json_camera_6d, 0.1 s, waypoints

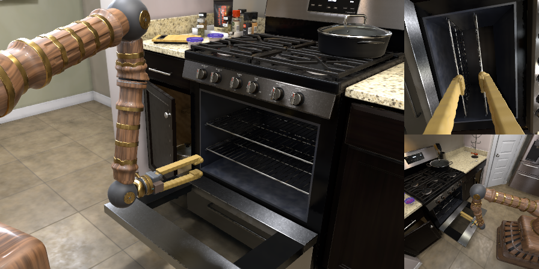R -22 123 1435, 75 -22 62, 3 -93 -37, 36. Camera 1196, 0 -91 -41
{"arm": {"position": [-0.022, 0.123, 1.435], "rotation": [-0.658, -0.302, 0.690, 0.034, -0.927, -0.373], "gripper": 0.036}}

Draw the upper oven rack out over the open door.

{"arm": {"position": [0.114, 0.068, 1.476], "rotation": [-0.643, -0.310, 0.700, 0.038, -0.926, -0.375], "gripper": 0.036}}
